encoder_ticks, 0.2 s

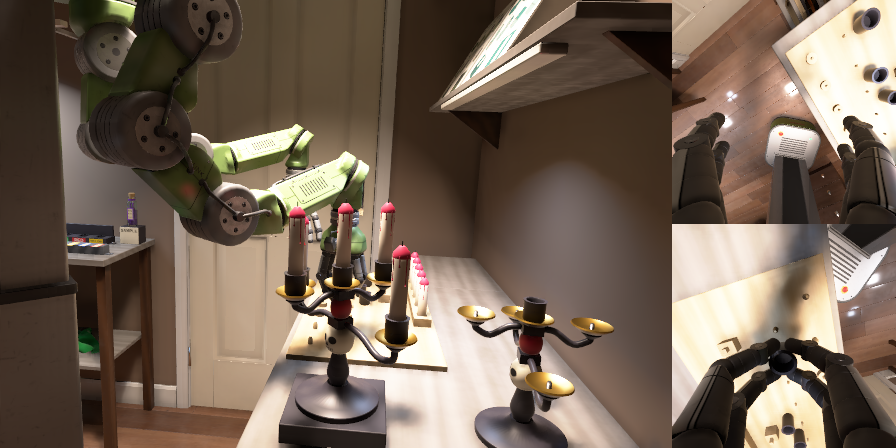R joints -7 -26 59 73 51 -136 -62, 431 -154 904, -1 0 -100, -50 87 0, 4, tips 19 -11 146, 18 9 146, -18 9 145, -18 -11 146. L joints -2 -3 72 35 133 131 -125, 547 181 966, 0 0 -100, 17 -99 0, 126, tips 18 74 147, 18 -74 147, -18 -74 147, -18 74 147. Torso joints 789. Base. Camera -201 -861 1217, 64 75 -17, 76 -65 4
1966,1757,2722,2877,2629,500,1347,4,19,-11,146,18,9,146,-18,9,145,-18,-11,146,2024,2010,2869,2446,3556,3533,622,126,18,74,147,18,-74,147,-18,-74,147,-18,74,147,789,0,0,2048

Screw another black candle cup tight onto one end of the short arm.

1959,1873,2765,2753,2675,439,1393,0,19,-10,145,18,4,144,-18,5,144,-18,-5,144,2024,2008,2871,2447,3555,3534,621,126,18,74,147,18,-74,147,-18,-74,147,-18,74,147,789,0,0,2048
